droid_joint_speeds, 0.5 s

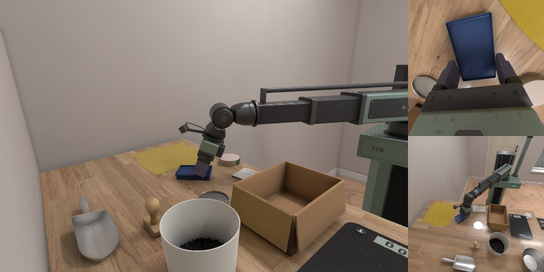R joints 32 134 146 -6 -69 16, 674 -407 35, 25 -27 -93, -73 -69 0, 73. Torso joints 645. Base. Camera 1080 134 336, -59 -76 -28, -78 62 -4

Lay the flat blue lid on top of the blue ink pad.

[0.00, 0.000, 0.000, 0.00, 0.00, 0.00, 0.09, 0.000, 0.000, 0.000, 0.000]
